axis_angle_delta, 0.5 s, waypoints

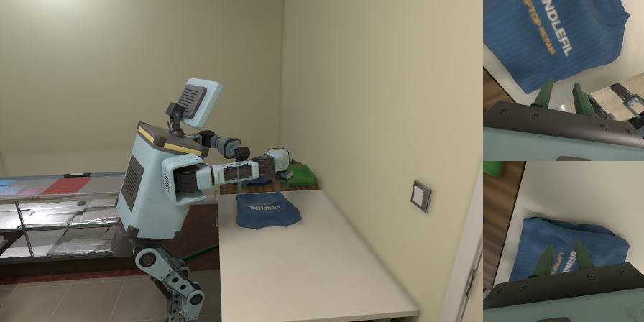R 667 -100 127, 23 11 -97, 21 -98 -6, 38. L 448 -3 131, -4 -7 -100, -88 -46 7, 38. Base. Camera -340 -1368 875, 47 81 -34, 86 -50 -1

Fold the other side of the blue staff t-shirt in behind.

right position: -1.9 -6.4 0.5; rotation: -0.40 0.12 0.91 17.8
left position: -2.8 -6.1 0.5; rotation: 0.01 -0.10 -1.00 16.8; gripper: 4.1
base: 0.0 0.0 0.0
